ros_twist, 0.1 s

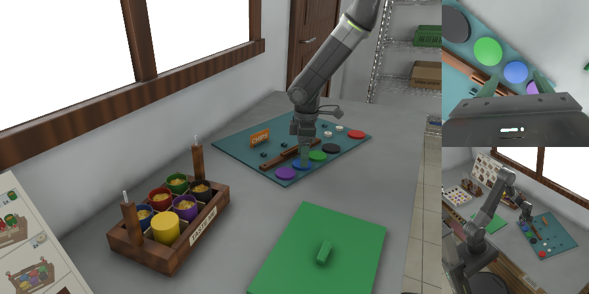R 542 -39 45, 0 0 -100, -42 91 0, 76. Base. Camera 299 759 526, 50 -73 -48, -84 -54 -5

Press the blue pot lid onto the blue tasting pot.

twist: {linear: {x: 0.000, y: 0.000, z: 0.000}, angular: {x: 0.00, y: 0.00, z: 0.00}}
gripper: {position: 0.076}
cmd_vel: {linear: {x: 0.000, y: 0.000}, angular: {z: 0.00}}
